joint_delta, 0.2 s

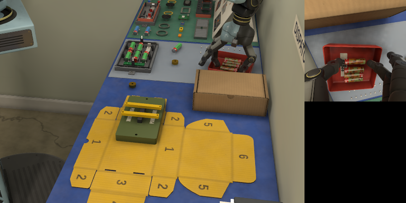R joints 47 76 58 70 -58 71 -124, 829 -245 855, -8 8 -99, -70 70 12, 71, tips 0 -49 176, 30 99 174, 0 45 178, -30 98 174. Torso joints 552. Base. Camera 18 -1348 1610, 34 75 -57, 91 -41 0

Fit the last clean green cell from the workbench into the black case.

R502489503503507507499501t500499500i500500500m500501500r500500500 B500500500
